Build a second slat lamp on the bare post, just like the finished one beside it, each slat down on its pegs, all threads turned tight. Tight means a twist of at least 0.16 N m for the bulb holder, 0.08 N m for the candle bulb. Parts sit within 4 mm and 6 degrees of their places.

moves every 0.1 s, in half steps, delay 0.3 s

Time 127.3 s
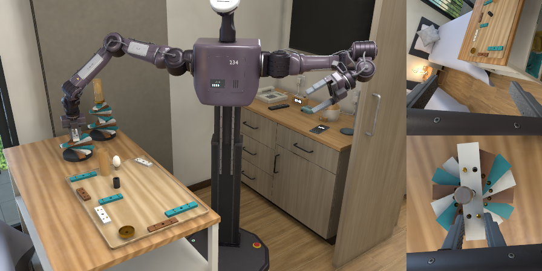C524 R340713705491597522593500537029e401597707 L597626589414551490539576551110e658610670

hold
hold
R501502502498500501515
hold
hold
hold
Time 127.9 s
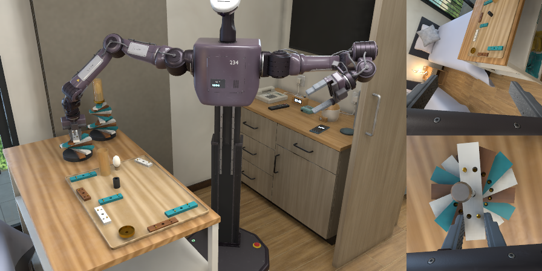C524 R340714705491597523593500537029e400598707 L598627589414551490539576551110e658610670

hold
hold
R504490499
R508478491
R514468483500498500500
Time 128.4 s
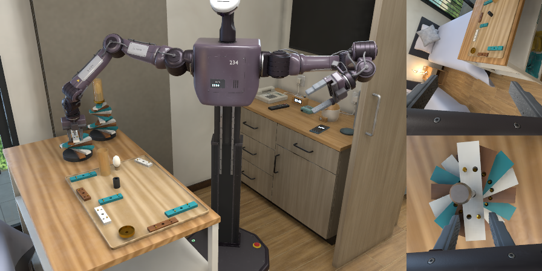C524 R340715705491597522593500537044e400598707 L597626589414551490539576551110e658610670

R523462474500494500500
R540462462499490498500e516474524
R558468450497484499500e520472529
R572474442497480499500e519474526
R580478441497478499500
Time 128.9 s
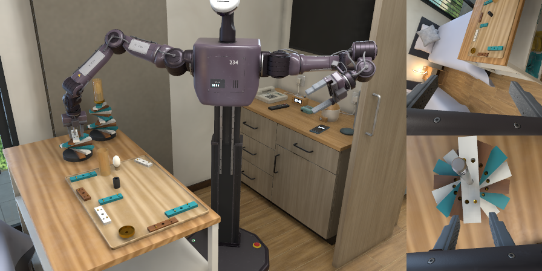C524 R345707698490597522591500541044e403592711 L597626589414551490539576551110e658610670

R584482440497476499500
R584488440497474499500
R584492440497472497500
R584494440497470497500
R586496439497470497500
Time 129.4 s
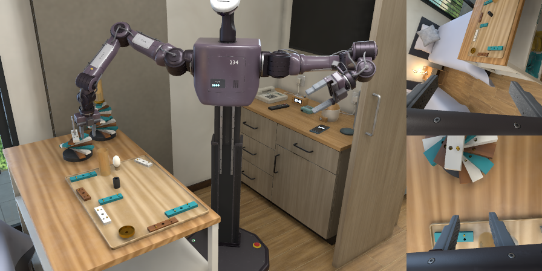C524 R364701683487598517582501558044e407587716 L598627589414551490539576551110e658610670

R586498439499470496500
R586502439499470496500e484522488
R586504439497468497500
R584506440497468497500
R584508442499468496500
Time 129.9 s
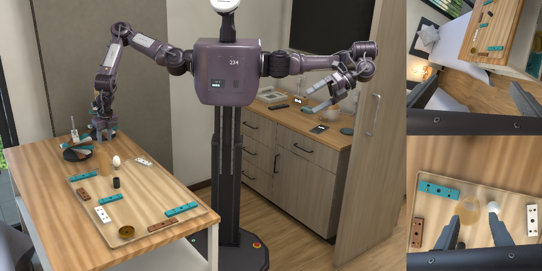C524 R388700665485598512561500579044e407586715 L598627589414551490539576551110e658610670

R586510439499466496500
R586514439499466496500
R584516440499466496500
R584516440499466496500
R584518442499468496500
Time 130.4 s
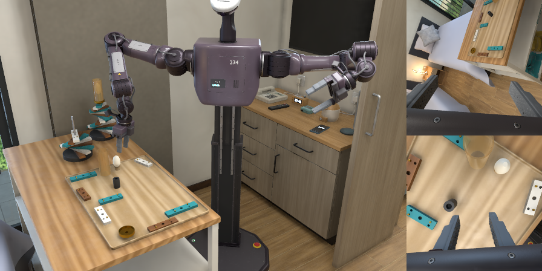C524 R414703646486599505530500595044e399599702 L598627589414551490539576551110e658610671

R584520442499468496500
R582522442499468496500e507578410
R581524443499468496500e515556403
R580524441499470498500e523540394
R581524443501470497500e529528394
